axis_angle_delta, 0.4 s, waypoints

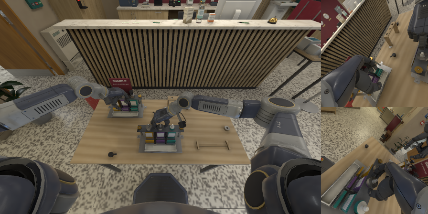R 406 -1 154, 0 0 -100, -6 100 0, 36, tips 15 21 124, 23 73 125, 6 72 126, -10 41 62, -21 40 56. L 498 220 244, 0 0 -100, -82 57 0, 41, tips 15 -19 124, 24 -75 126, 6 -75 126, -10 -40 66, -21 -39 59. Base. Head 0 52. Camera 109 1 720, 61 0 -79, 0 -100 0

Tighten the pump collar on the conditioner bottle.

right position: -0.1 0.1 0.0; rotation: 0.00 0.00 1.00 47.6; gripper: 3.6; thumb: 0.0 0.0 0.0; index: 0.0 -0.1 0.0; middle: 0.0 0.0 0.0; ring: 0.0 0.0 0.2; little: 0.0 0.0 0.1
left position: 0.1 0.0 -0.1; rotation: 0.13 -0.12 -0.98 0.5; gripper: 4.2; thumb: 0.1 0.1 0.0; index: 0.0 0.0 0.0; middle: 0.0 0.0 0.0; ring: 0.0 -0.1 -0.1; little: 0.0 0.0 0.0
base: 0.0 -0.1 0.0
